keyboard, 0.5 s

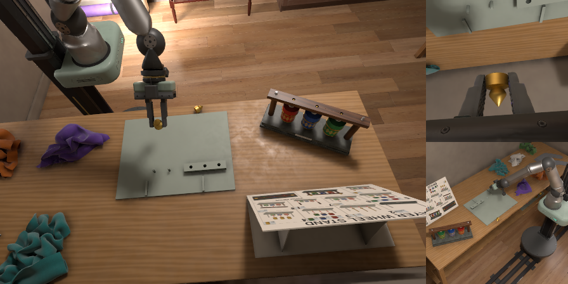R -204 612 394, -2 71 -71, 100 0 -3, 27. Base. Camera 833, -6 88 47, 100 6 0

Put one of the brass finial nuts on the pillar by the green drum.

> x12 B 114 -1 -0.1
